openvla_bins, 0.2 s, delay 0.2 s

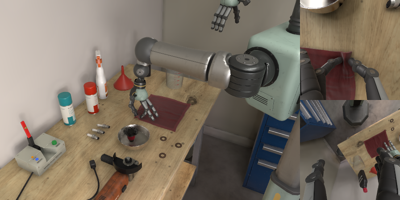R 360 -355 1259, 0 82 58, -78 37 -51, 126, tips 0 -75 145, 23 74 147, 0 74 147, -23 74 147. L -67 70 1387, -11 91 39, -90 -26 35, 13, tips 0 4 145, 23 -102 130, 0 -27 146, -23 -103 129. Camera 1780, 0 -81 -58

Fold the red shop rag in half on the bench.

128 128 128 128 128 128 255 128 128 128 128 128 128 128 128 128 128 128 128 128 128 129 128 128 128 0 128 120 122 128 133 132 128 140 122 128 129 129
